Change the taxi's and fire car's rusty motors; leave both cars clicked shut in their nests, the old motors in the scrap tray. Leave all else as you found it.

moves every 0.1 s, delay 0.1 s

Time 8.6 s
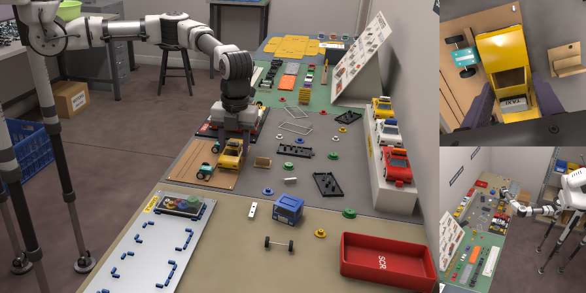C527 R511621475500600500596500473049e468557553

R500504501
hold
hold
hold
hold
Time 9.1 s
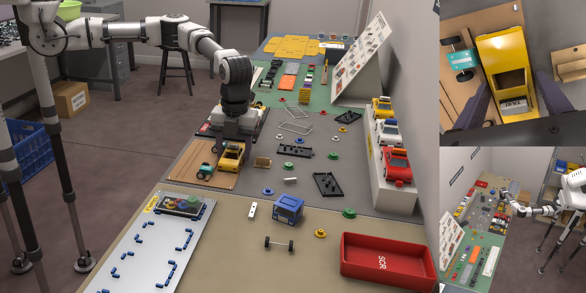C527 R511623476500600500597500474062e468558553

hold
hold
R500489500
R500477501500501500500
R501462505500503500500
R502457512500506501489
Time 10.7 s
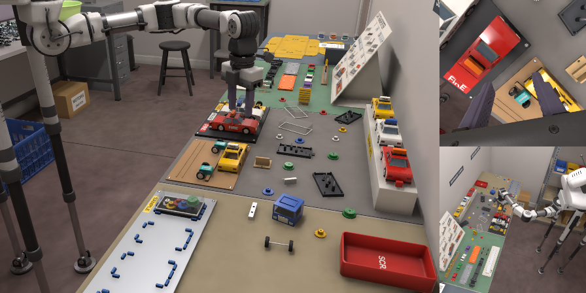C527 R517603508500600500564500423051e459551577

R506501536500520500500
R507501536500519500500
R507501536500519500500
R507501536501520500500
R506501536501520500500
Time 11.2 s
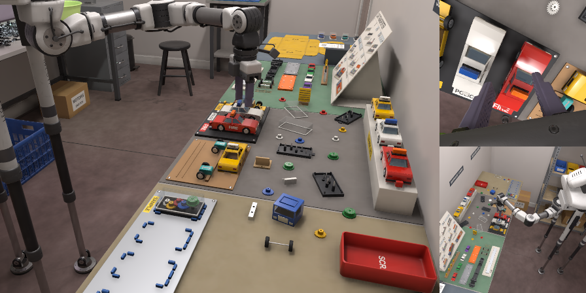C527 R520603526500600500534499406051e453551587

R506501536500520501500
R506502537500520501500
R507503537500520500500
R507505536500520500500
R506508536500519500500
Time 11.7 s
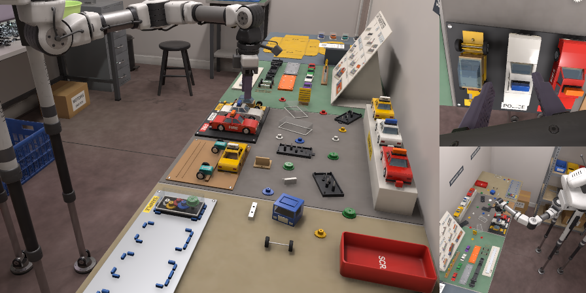C527 R522604543500600500503500400051e449552593

R505513533500518500500
R505518529500516500500
R503518518500510500500
R502514509501505500500
R500507501
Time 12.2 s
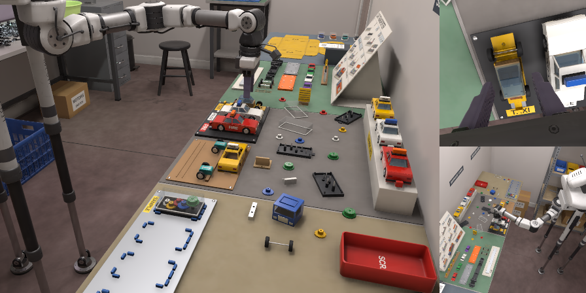C527 R525611558500600500474500403051e445556598

R500502500
hold
hold
R501507500
R501514500
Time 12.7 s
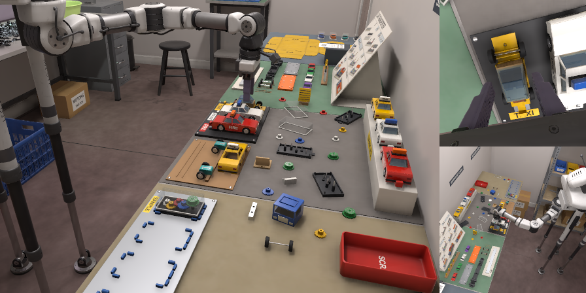C527 R525613558500600500473500404051e445557597

R500515500
R500510500500500500480
R500505500
hold
R500501500
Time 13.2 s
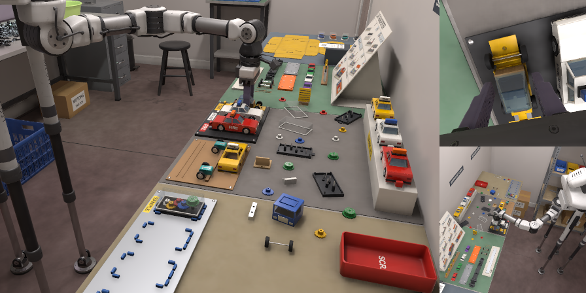C527 R525618558500600500473500404050e445559597

hold
hold
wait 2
R500495500
R500488500
R501476501500499500500
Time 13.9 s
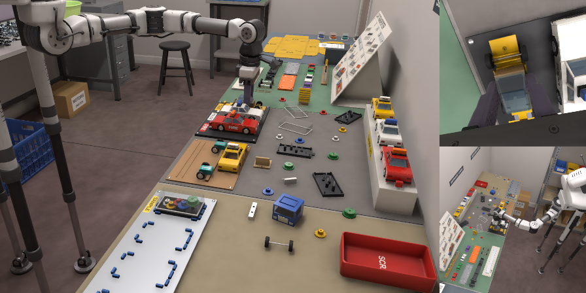C527 R525617558500600500473500404036e445559597

R503467503500497500500e500489499
R509466513500492500500e502488497
R515473522500486500500e505488494
R519484529500482500500e506491493
R521493531500481500500e507494491
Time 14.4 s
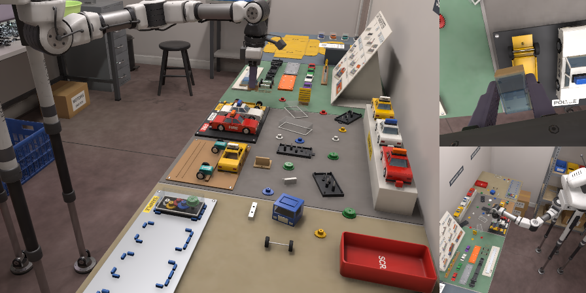C527 R531602566500600500490500400036e447552595

R521500531500481500500e508498490
R521505530500481499500
R519513529501482499500
R517525526501484500500
R511537517501490500500
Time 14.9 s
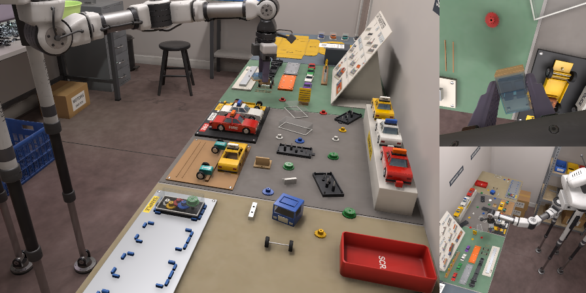C527 R540605580500600500520500402036e451553591

R505542507
R500536501
R499525500
R500515500
R500509500500500500515
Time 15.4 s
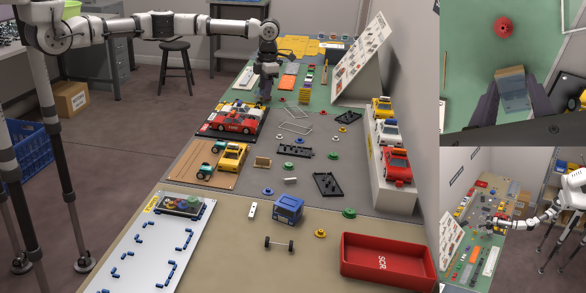C527 R542622583500600500526500403036e452561589

R500504499
hold
hold
hold
hold
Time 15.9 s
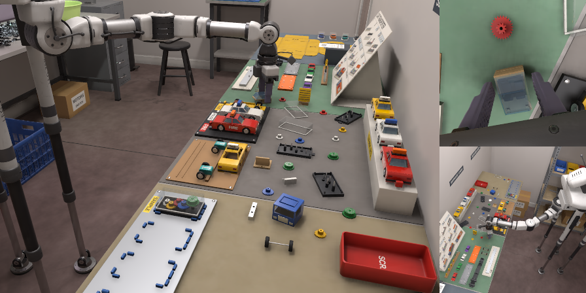C527 R542623583500600500526500403051e452562589

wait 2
R500489500
R499477500500501500514
R495462496500503500500
R488456490499507500500
R478462482499513500500
R470475476500517500500
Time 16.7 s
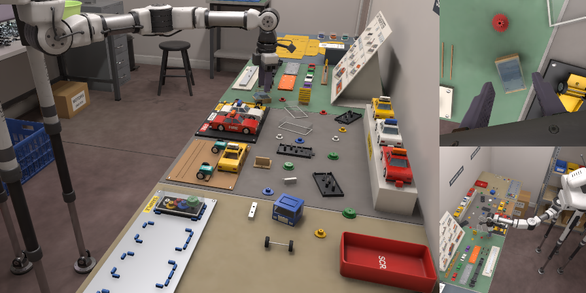C527 R538608580500600500519500402059e449554593

R465487472500519501500
R465495471500520501500
R465504471499520501500
R466513473499519500500
R474524479499515500500
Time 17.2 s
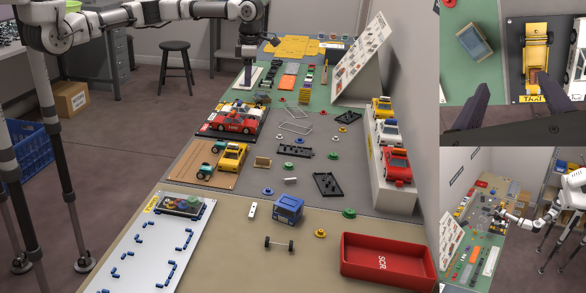C527 R521604566500600500486500401065e439553603

R484531487500510501500
R493528494
R497519497e499513501
R499509500
hold
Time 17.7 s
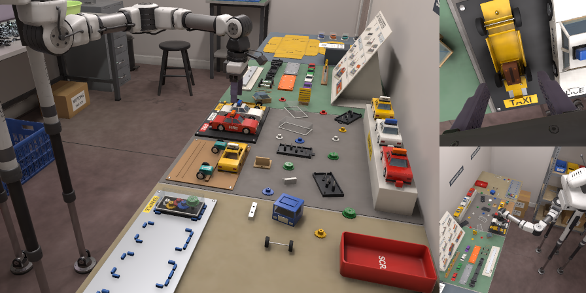C527 R515616561500600500474500403065e438559605

hold
hold
hold
R500507499
R500513499
R500514499
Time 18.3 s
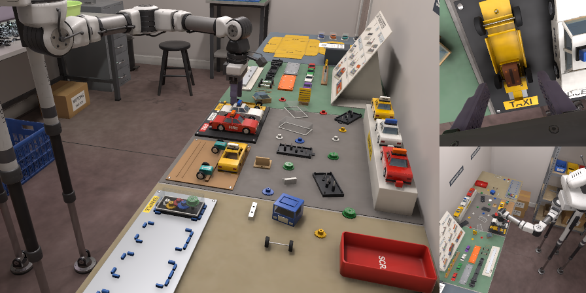C527 R515617561500600500474500403065e438560605

R500509500500500500476
R500505500
hold
hold
hold
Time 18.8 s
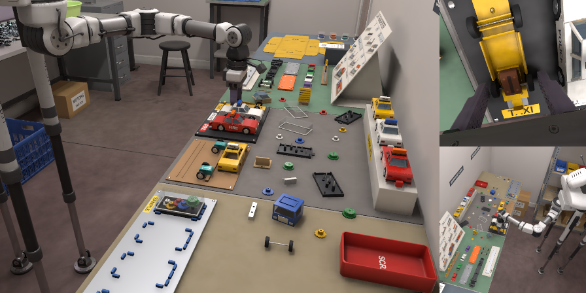C527 R515621561500600500474500403065e438562605

hold
hold
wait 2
R500495500
R500488500
R501475498
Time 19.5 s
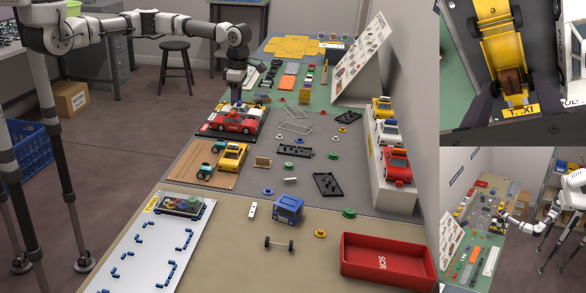C527 R515620561500600500474500403051e438562605

R501466494500499500500
R503463480500496500500
R505468466500492500500
R508480453500489500500
R509490446500487500500
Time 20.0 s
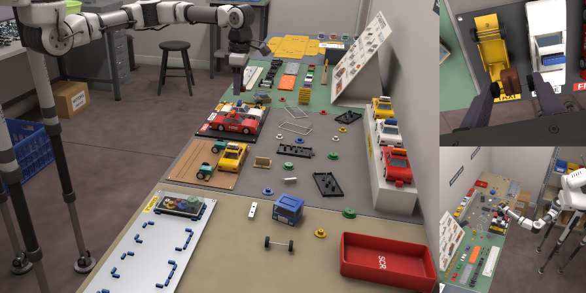C527 R517604549500600500483500401051e444553599

R509497443500487499500
R509500443500487499500
R509501444500487499500
R509502443500487500500
R509502443500487500500
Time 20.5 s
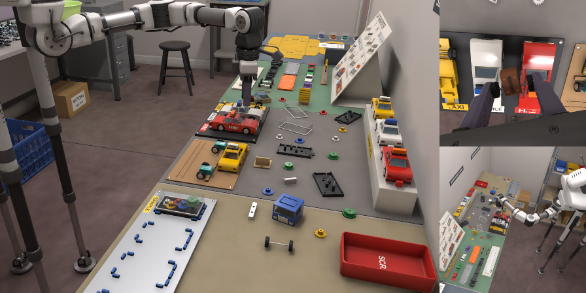C527 R521604523500600501504501400051e455551585

R509502443500487500500
R509501444499486499500
R508501444499486499500
R508501444500487499500
R508502443500487499500
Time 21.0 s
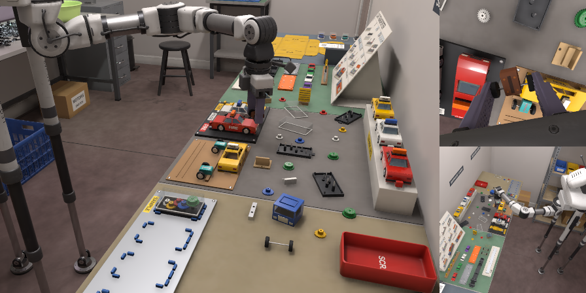C527 R526605495500600500528500404051e465551562

R509502443500487499500
R509502444500487500500
R508501444500487500500
R508502445500487499500
R507502450500488499500
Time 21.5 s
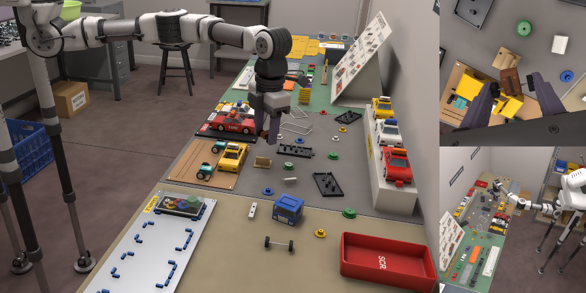C527 R531606463499600500551501414051e469552527

R507503458500490499500
R505503471500493499500
R503503483500496499500
R501502493
hold
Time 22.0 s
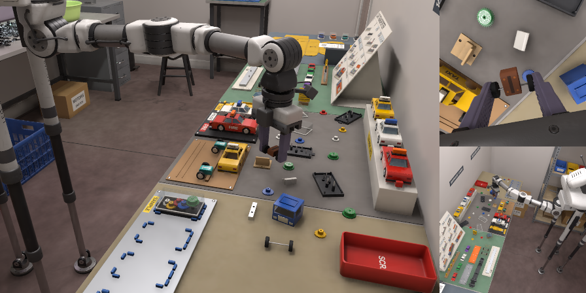C527 R533607450500600500561500420051e465553508

hold
hold
B501499500
B503495500
B507489500
B512483500
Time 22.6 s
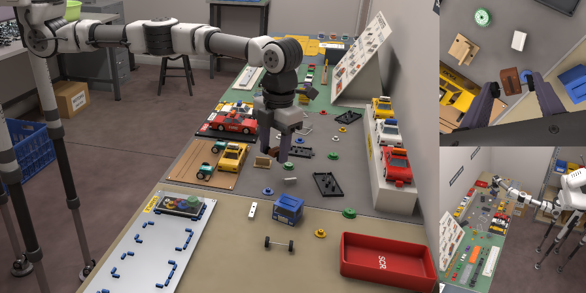C527 R534607449500600500560500420051e466553507

R501501499 B516477500
B520472500
B523468501
B526464501
B528460501
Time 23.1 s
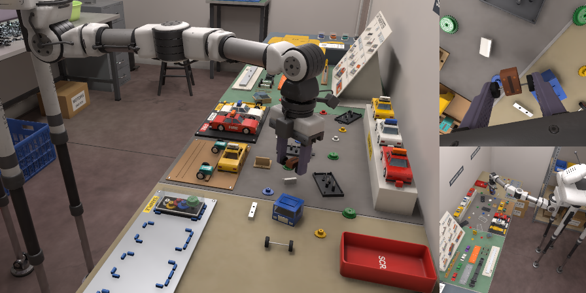C527 R545607434500600500560500420051e476553491

B529458500
B531456500
B532455500
B532454500
B531455500
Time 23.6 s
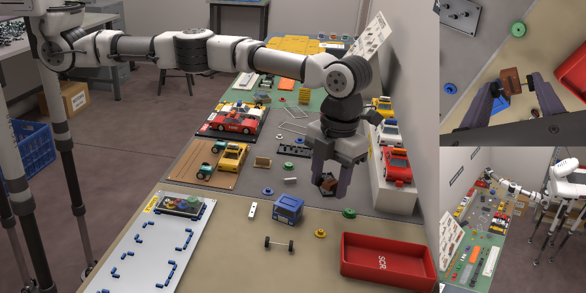C527 R559607414500600500561500420051e488553473

B530457501
B529460501
B527462501
B524465500
B521470500
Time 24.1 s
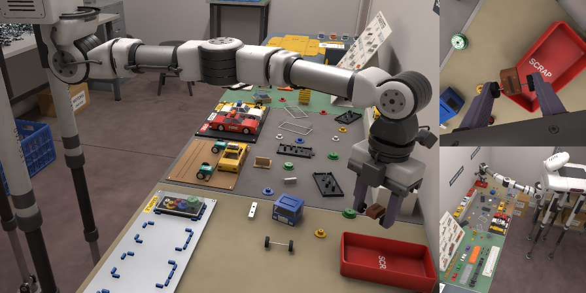C527 R575607391500600500561500421051e506553449

B517475500
B514480500
B510486500
B506492500
hold
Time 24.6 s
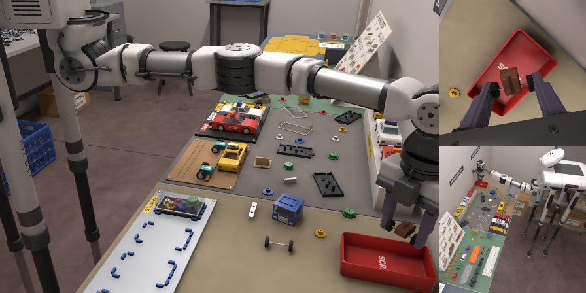C527 R581607382500600501561501421051e512553440

hold
hold
hold
hold
R502510498
R504519496
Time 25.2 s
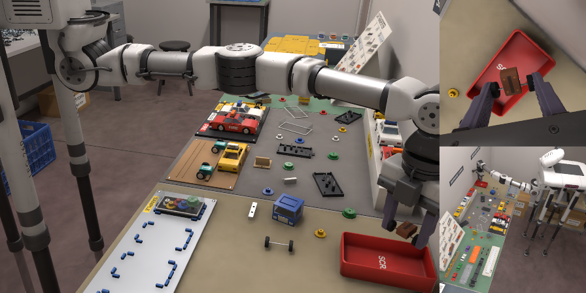C527 R581607382500600500561500421051e512553439

R505521495
R505515496
R502508498
hold
hold
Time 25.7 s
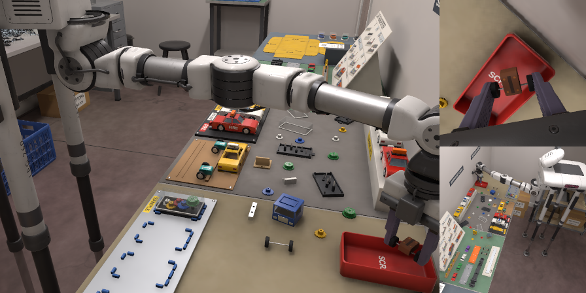C527 R583615380500600500561500421051e510557433

hold
hold
R501509501
R501518501
R501522501
R501518500
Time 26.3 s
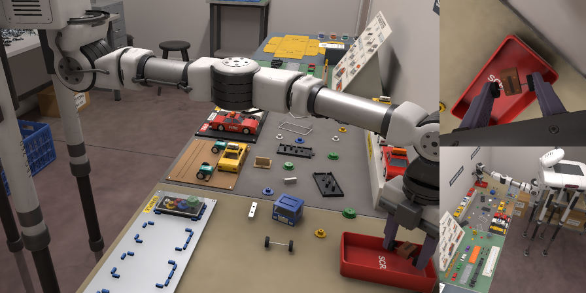C527 R583618380500600500561500421051e510559433

R500514500
R500509500500500500510
R500504500500500500506
hold
hold
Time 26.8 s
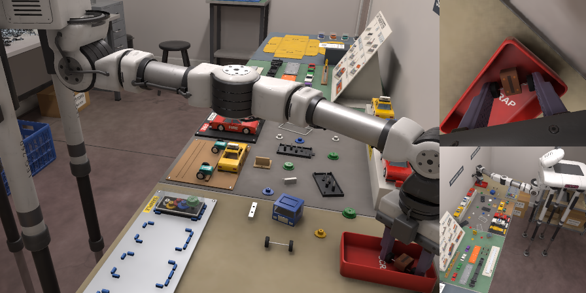C527 R583624380500600500561500421059e510562432

hold
hold
hold
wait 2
R500488500
R500474500
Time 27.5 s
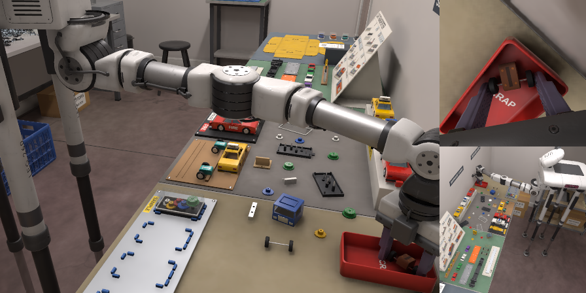C527 R583625380500600500561500421057e510562432

R500457500
R497450501500501500508
R490458503500503500500
R481474507500506500500
R476484510500507500500
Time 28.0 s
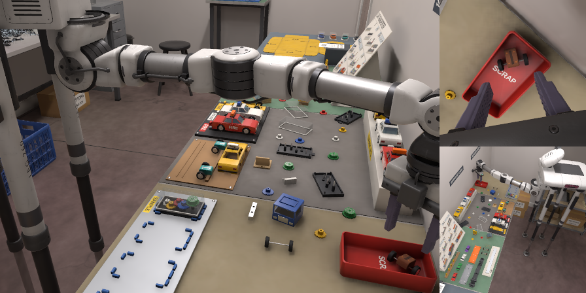C527 R582606381500600500559500419057e511552436

R469490512500509500500
R458497514500512501500
R449503518500514501500
R445505520500516501500
R444506520500516501500
